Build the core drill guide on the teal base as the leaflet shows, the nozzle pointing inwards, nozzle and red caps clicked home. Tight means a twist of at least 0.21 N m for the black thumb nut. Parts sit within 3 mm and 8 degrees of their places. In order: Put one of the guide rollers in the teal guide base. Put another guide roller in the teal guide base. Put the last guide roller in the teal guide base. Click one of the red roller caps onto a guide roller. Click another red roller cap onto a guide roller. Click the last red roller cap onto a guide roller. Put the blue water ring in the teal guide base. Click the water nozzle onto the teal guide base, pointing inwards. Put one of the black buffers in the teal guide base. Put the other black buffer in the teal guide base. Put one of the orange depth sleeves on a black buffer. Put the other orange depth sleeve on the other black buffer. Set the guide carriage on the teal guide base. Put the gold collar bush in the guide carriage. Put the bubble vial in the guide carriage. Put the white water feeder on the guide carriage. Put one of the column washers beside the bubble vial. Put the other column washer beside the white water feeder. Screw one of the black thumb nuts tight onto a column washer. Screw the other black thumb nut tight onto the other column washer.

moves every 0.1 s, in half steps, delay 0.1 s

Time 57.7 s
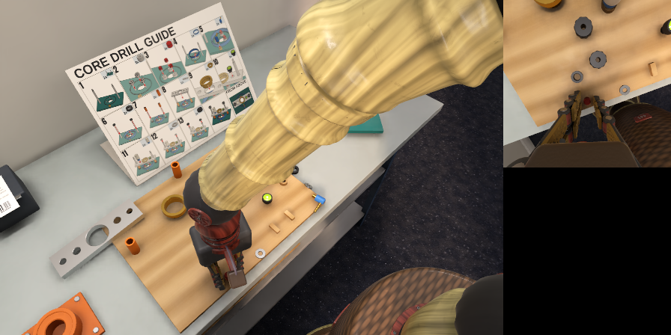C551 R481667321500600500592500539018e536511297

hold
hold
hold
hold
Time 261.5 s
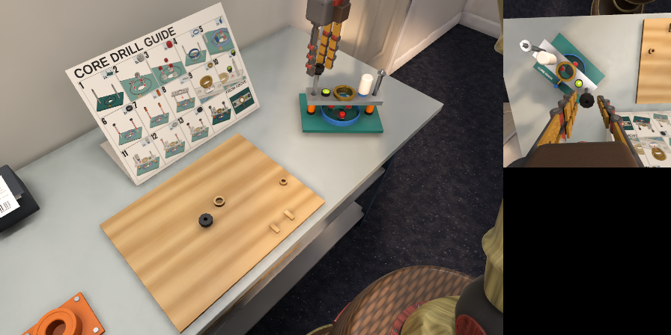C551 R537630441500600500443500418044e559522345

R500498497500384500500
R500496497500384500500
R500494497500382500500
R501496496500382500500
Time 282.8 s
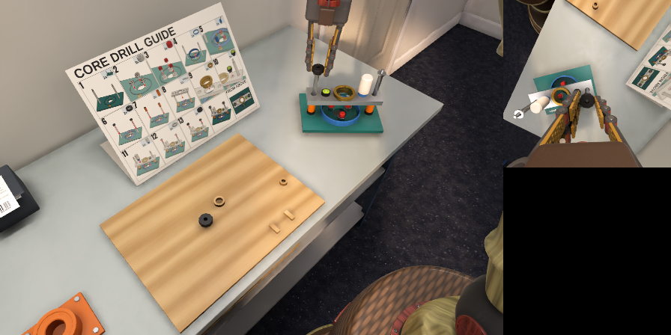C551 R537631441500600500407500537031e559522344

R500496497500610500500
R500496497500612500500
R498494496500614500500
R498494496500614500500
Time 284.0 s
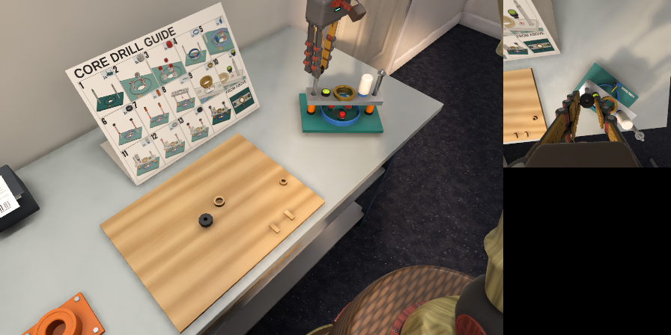C551 R537631441500600500590500544030e559522345

R499494499500614500500
R500494497501614499500
R500494497503614500500
R500494500503616500500
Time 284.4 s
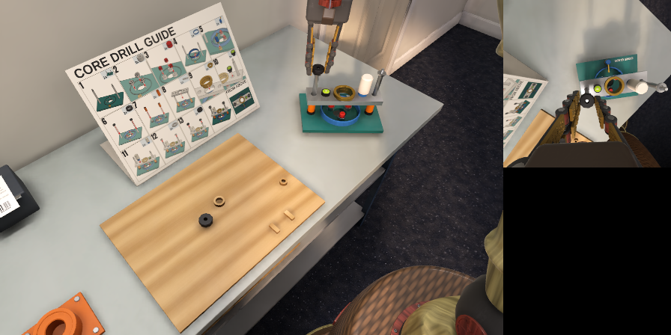C551 R537631441501600500591500458032e559522344

R501494499501616501500
R500494494500598500500
R500496494501558501500
hold
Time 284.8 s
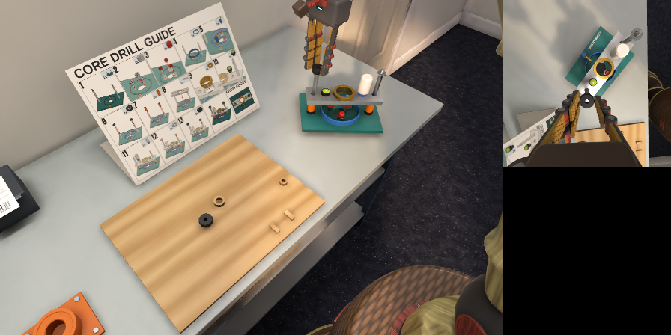C551 R537630441500600500549500413031e559522344

hold
R501496496499544501500
R501496496499588501500
R501496496500610500500
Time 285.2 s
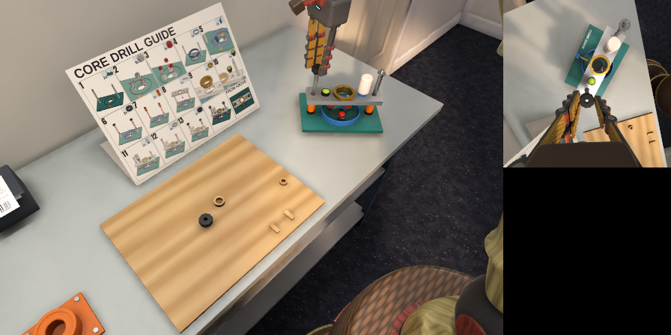C551 R537630441499600501528501404031e559522344

R501496496500612500500
R498496496500612500500
R501496496499612499500
R501496496500612500500
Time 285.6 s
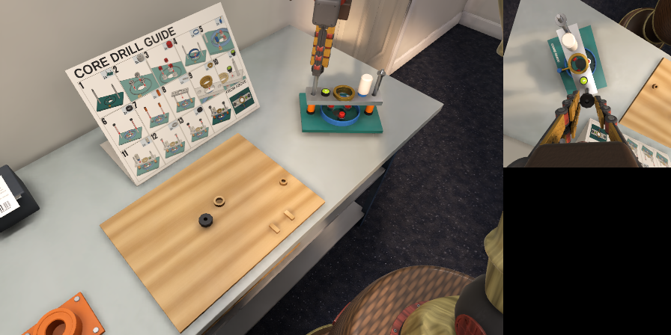C551 R537630442500600500444500417031e559522344

R501496496500604500500
R501498496500568500500
R501498496501528499500
hold
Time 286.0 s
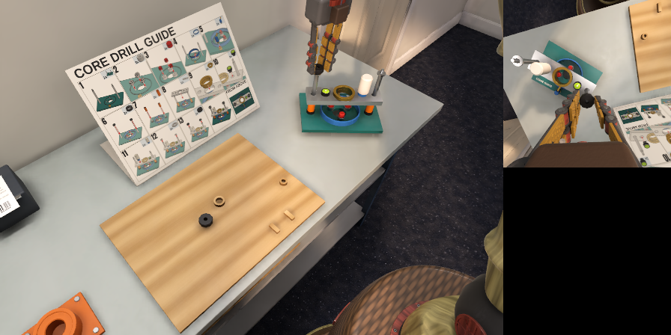C551 R537630441499600500412500453031e559522344

hold
R501498496499502499513
hold
hold
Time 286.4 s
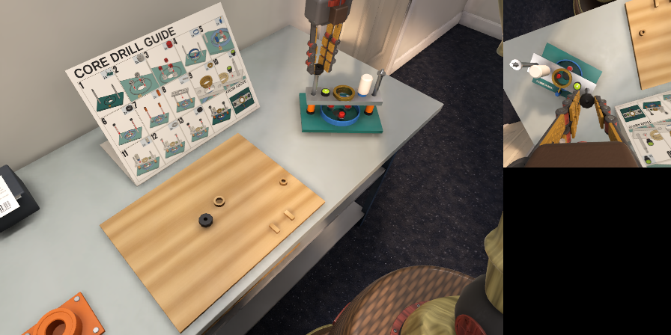C551 R537630441500600500411500454030e559522344

hold
hold
R500496497
hold
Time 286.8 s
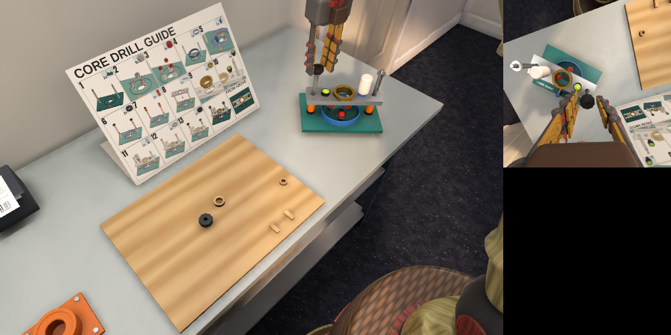C551 R537630441500600500411500455044e559522344

hold
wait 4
R500498497
hold
hold
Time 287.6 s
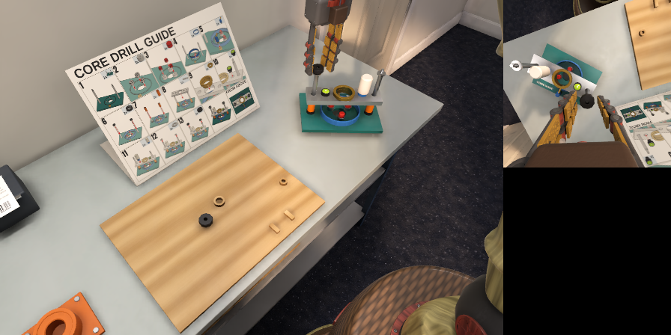C551 R537631441500600500411500454044e559523345

hold
R498476496
R495456490500496500505
R478448468501486501500
R457458440500472500500
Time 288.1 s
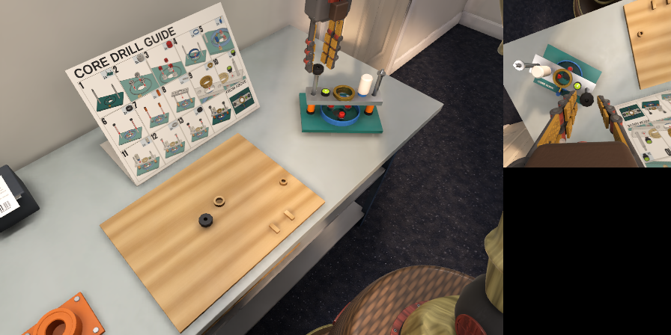C551 R536626440500600500412500453044e559520341

R440474421501458499500
R432488414500450500500
R432502411499446499500
R434506416499444499500
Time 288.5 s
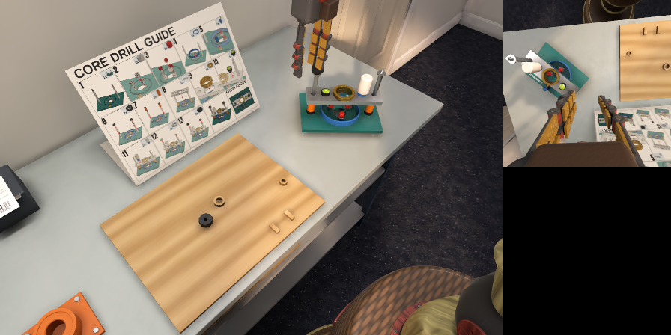C551 R522622423500600501434501425049e556514329

R434512413499444501500
R434514413499444501500
R434516413499444501500
R434520416499442501500
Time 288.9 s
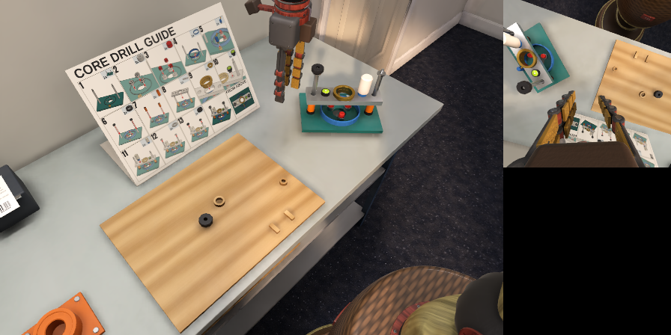C551 R510624407501600501464501407049e553511319

R435524414497442500500
R435524414497442500500
R435526417499442501500
R437528418499440501500
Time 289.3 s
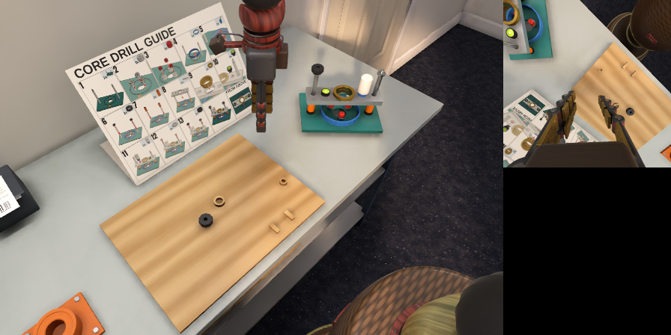C551 R496630389501600501505501400049e549510312

R437530418499440501500
R437534418499440501500
R438538420499440501500
R440540421499442501500
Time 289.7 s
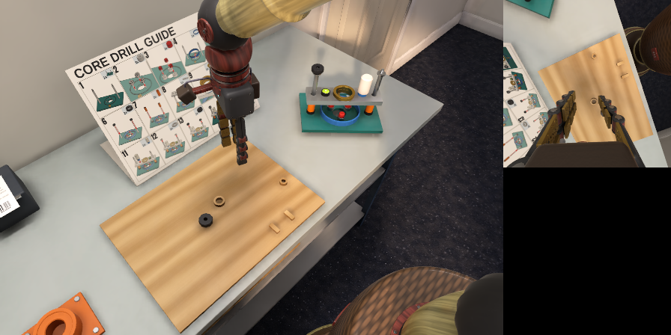C551 R481638370501600501551501414049e544510308

R441546423499444501500
R444552428499448501500
R456558442499462501500
R469560460499480501500
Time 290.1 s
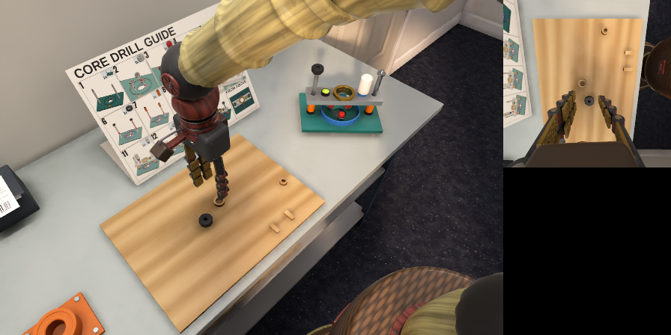C551 R470649356501600501578500437049e536514306

R485552481
R496538496
R503518500499500501500
R503504500
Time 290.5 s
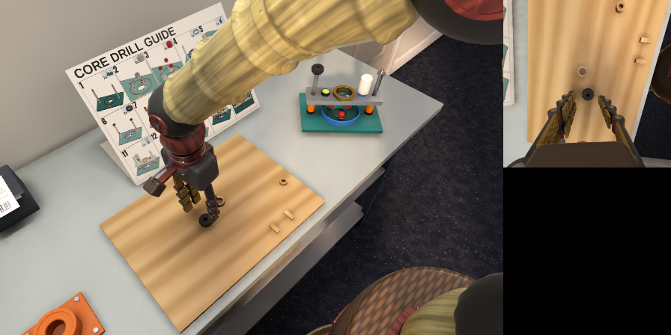C551 R467658353501600501580500440049e532517308

hold
hold
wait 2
R504498501
R506498503
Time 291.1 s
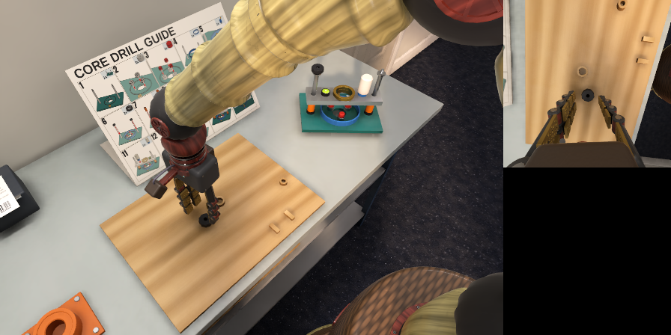C551 R467658353501600501580500440049e532517308

hold
hold
hold
R501510499499500501500
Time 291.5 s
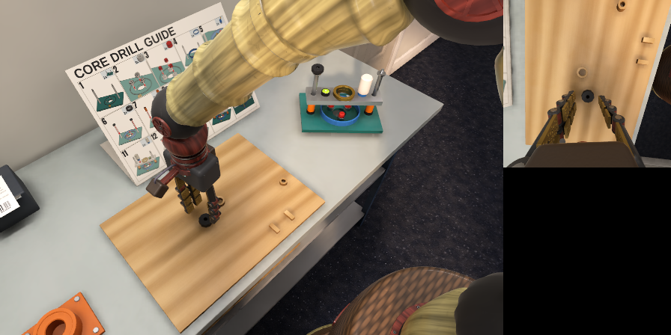C551 R468658353501600500580500440049e532517309

R503522497
R504530498499500501500
R503526500
R503522500
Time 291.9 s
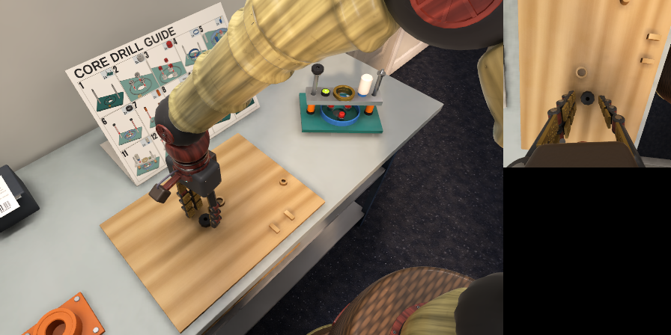C551 R468664353500600500580500440049e529519311

R503518497
R501510499
hold
hold
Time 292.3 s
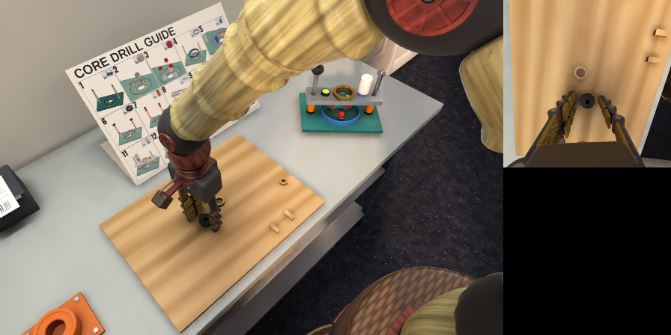C551 R468667353500600500580500440049e528521311

R503496500500500500472
R503496500
R503496500
hold
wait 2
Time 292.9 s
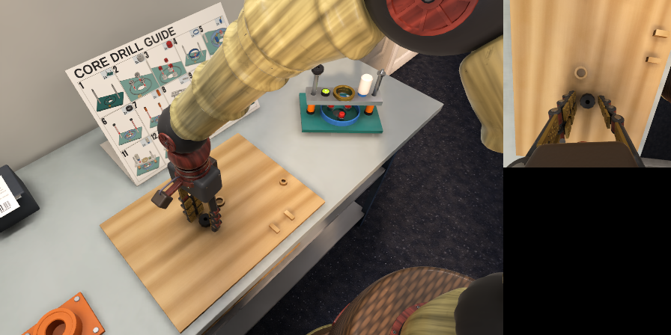C551 R468667353500600500580500440037e528521311

hold
hold
hold
hold
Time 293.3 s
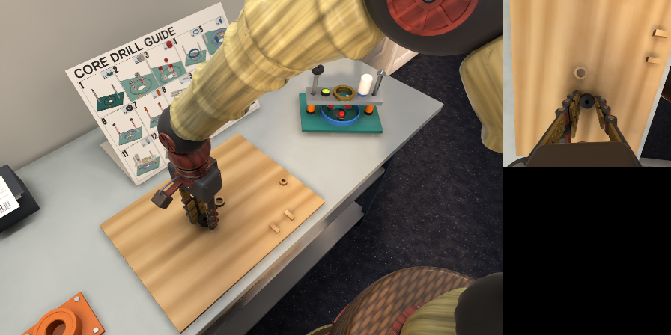C551 R468667353500600500580500440030e528521311

hold
hold
R503476500
R504450501
R507422504501488501500
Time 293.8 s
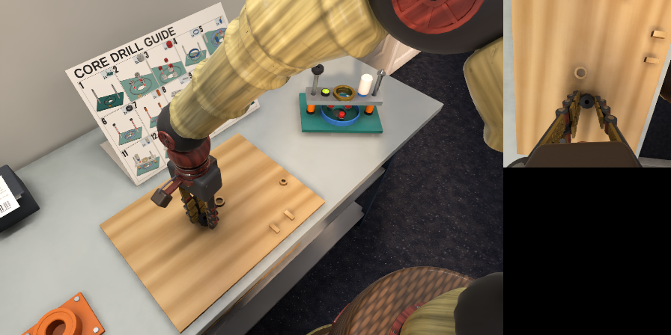C551 R468662353500600500580500440030e530518310

R516408507500472500500
R522402515500452500500
R529406522499438499500
R539410529499432499500
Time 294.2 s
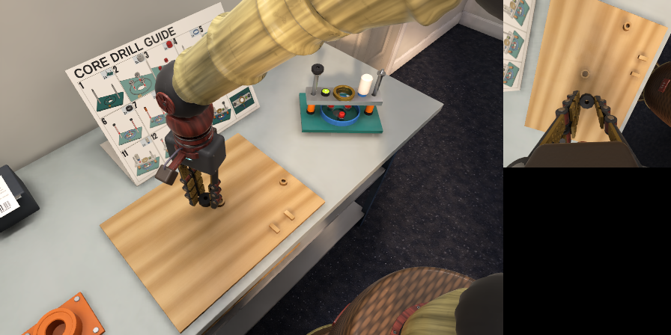C551 R471644356499600500594501467030e540511304

R548412534499430499500
R558414541500430500500
R564418546501430499500
R571422553501430499500
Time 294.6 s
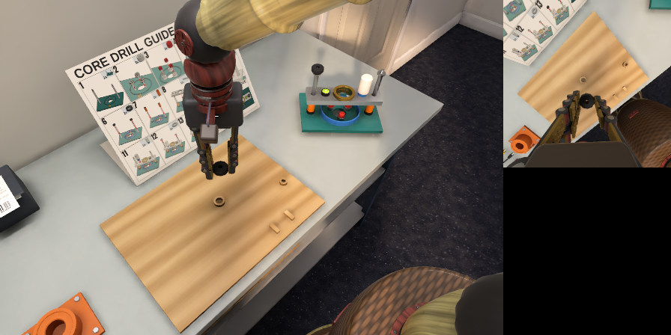C551 R484624365498600500598502521030e551506300

R574428556501430499500
R578436560501430499500
R581442560501432499500
R584448563501434499500
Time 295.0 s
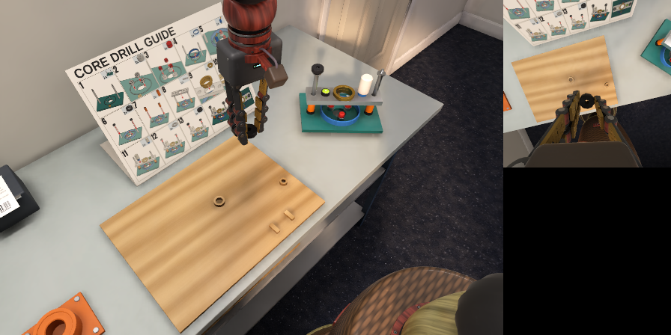C551 R499612377498600499576502565030e558504299

R587452565503434497500
R588456567503434497500
R588460567501434499500
R590466568501434499500
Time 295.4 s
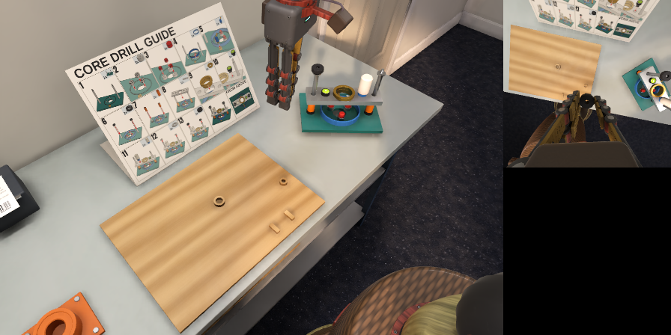C551 R517603391498600499539502592030e562503300

R590472568501434499500
R591476569503434497500
R591480569503432497500
R591486569501432499500
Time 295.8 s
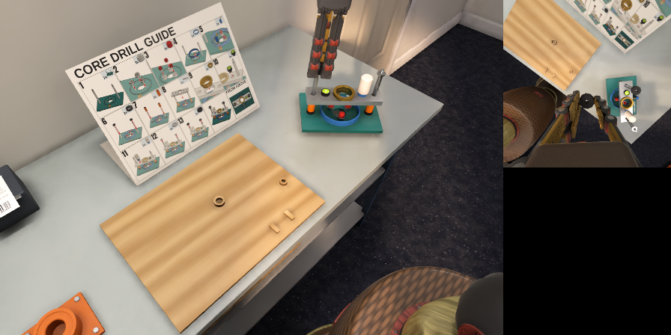C551 R535599406498600499492501600030e565503306

R591490569501432499500
R593496571501432499500
R593502571504430498500
R591512569503430500500
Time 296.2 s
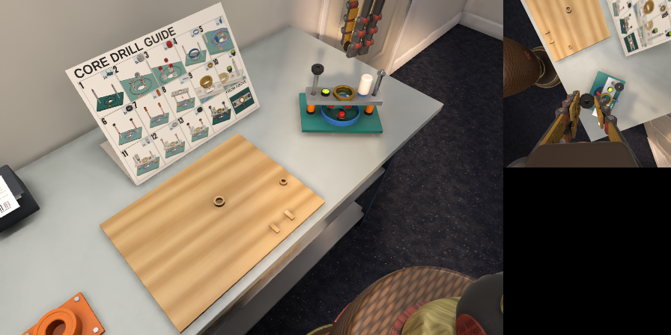C551 R551598419498600499452500588030e568506317

R588518567503430500500
R584528563501430499500
R580538558503430497500
R571556553504442498500
